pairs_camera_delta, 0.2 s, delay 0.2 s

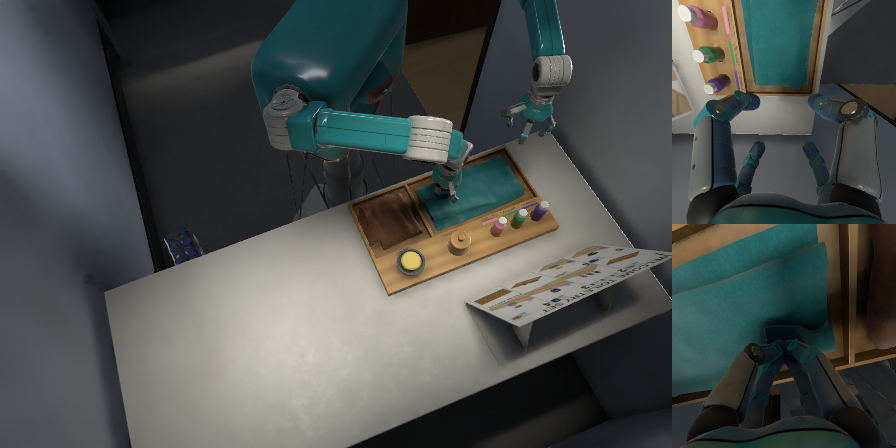R 317 -104 1480, 3 41 91, -76 -59 29, 0, tips 0 -6 124, 5 0 125, 0 6 122, -5 0 123. L 507 -256 1321, 7 44 90, -92 -33 23, 69, tips 0 41 123, 41 0 123, 0 -41 123, -42 0 123. Base. Camera 1355, -6 -44 -90

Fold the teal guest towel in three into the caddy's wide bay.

R: position x=-3 y=-5 z=-6 rotation rx=+0.0 ry=-0.1 rz=+0.0 thumb thumb_x=+0 thumb_y=+19 thumb_z=-12 index index_x=-25 index_y=+0 index_z=-19 middle middle_x=+0 middle_y=-22 middle_z=-15 ring ring_x=+22 ring_y=+0 ring_z=-16 | L: grip=+1 thumb thumb_x=+0 thumb_y=+0 thumb_z=+0 index index_x=+0 index_y=+0 index_z=+0 middle middle_x=+0 middle_y=+0 middle_z=+0 ring ring_x=+0 ring_y=+0 ring_z=+0 | base forward=+0 left=+0 turn_left=+0.0
